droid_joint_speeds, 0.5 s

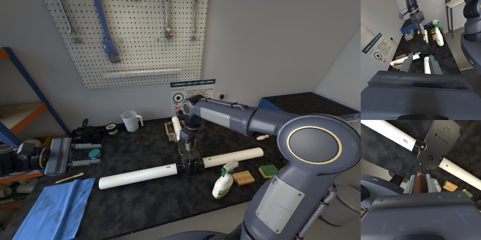R joints -17 16 2 94 -20 76 172, 433 -158 288, 2 1 -100, 54 -84 0, 27. L joints 56 10 35 100 46 87 36, 404 210 374, 14 -94 -30, -88 3 -48, 42. Torso joints 576. Base. Camera 56 -18 744, 78 -18 -60, -23 -97 0

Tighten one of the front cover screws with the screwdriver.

[0.07, -0.01, 0.12, -0.07, -0.02, 0.09, -0.83, 1.00, 0.00, 0.00, 0.00, 0.01, 0.00, 0.00, -0.01, 0.62, 0.001, 0.000, 0.000, 0.000]
